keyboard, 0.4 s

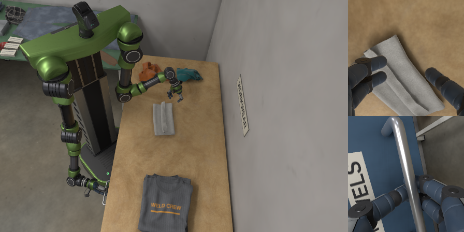R -269 1741 548, 83 50 -25, -48 87 15, 0, tips 0 2 140, 12 6 144, -12 3 144. L 159 1499 1191, 0 100 -1, 83 0 -56, 50, tips 0 34 145, 12 -33 146, -12 -33 147. Base. Camera 2432, 8 82 57, 99 -10 0

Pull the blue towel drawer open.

R> a18 j1 index 0 -1 1
